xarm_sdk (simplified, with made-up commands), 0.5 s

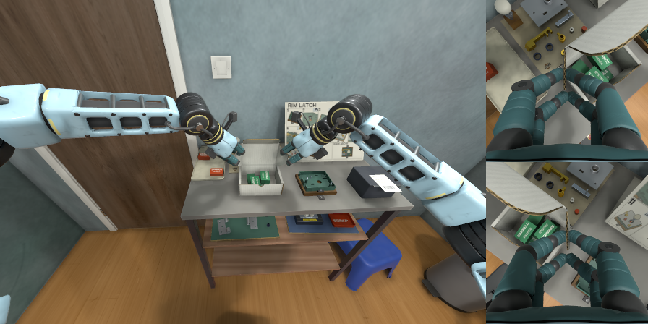R 586 -80 121, 40 40 -82, 71 -70 0, 0, tips 19 -6 130, 19 8 131, -19 5 130, -19 -6 130. L 562 93 120, 48 -29 -83, -51 -86 0, 0, tips 19 4 130, 19 -10 131, -19 -4 130, -19 7 130. Base. Camera 139 11 429, 79 10 -61, 13 -99 0
right.set_servo_cartesian([585.9, -80.2, 120.8, 179.8, -34.4, 45.5])
right.set_gripper_position(0)
right.move_thumb(18.7, -5.8, 129.9)
right.move_index(18.6, 7.6, 131.2)
right.move_middle(-18.6, 4.6, 130.3)
right.move_ring(-18.6, -6.4, 130.5)
left.set_servo_cartesian([562.2, 92.5, 120.1, 179.9, -34.3, -30.4])
left.set_gripper_position(0)
left.move_thumb(18.7, 3.7, 130.0)
left.move_index(18.6, -9.9, 131.2)
left.move_middle(-18.6, -4.2, 130.5)
left.move_ring(-18.6, 6.7, 130.3)
base.move(0.0, 0.0, 0.0)

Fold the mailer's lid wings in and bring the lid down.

right.set_servo_cartesian([554.2, -66.8, 103.1, 180.0, -34.0, 39.6])
right.move_thumb(19.0, 1.4, 126.7)
right.move_index(18.6, -10.7, 121.7)
right.move_middle(-18.6, -9.9, 122.7)
right.move_ring(-18.6, 7.7, 123.6)
left.set_servo_cartesian([535.1, 71.1, 102.7, 180.2, -34.2, -24.4])
left.move_thumb(19.0, -3.3, 126.8)
left.move_index(18.6, 8.4, 122.6)
left.move_middle(-18.6, 10.5, 122.4)
left.move_ring(-18.6, -7.5, 122.6)
